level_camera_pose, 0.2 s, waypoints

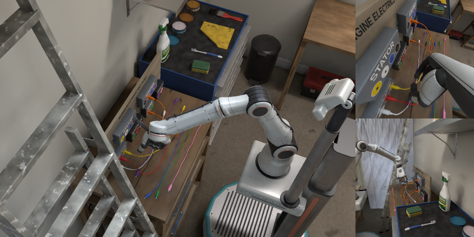R -78 1613 1075, -46 88 -11, 45 34 83, 8, tips 24 46 154, 25 88 157, 9 62 102, -14 57 89, -31 57 80. Base. Camera 1737, 4 79 61, 100 -5 0
R481903519454588489545534583008t500500500i500500500m500500500r500500500l500500500 B500500500

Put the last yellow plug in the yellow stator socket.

R491894529454589496554531578011t500496500i499503500m499500503r500500502l501500502
